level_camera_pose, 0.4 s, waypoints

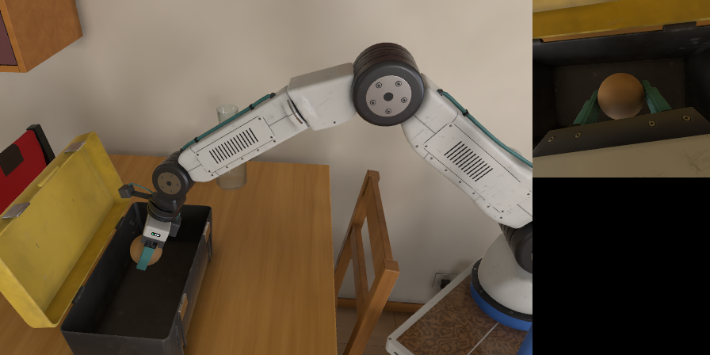R -273 687 734, -42 91 -3, -6 0 100, 68. Camera 1571, 0 55 83, 100 0 0
R432672434458591497494500600068

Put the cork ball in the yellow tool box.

R432690434458591497494500600059
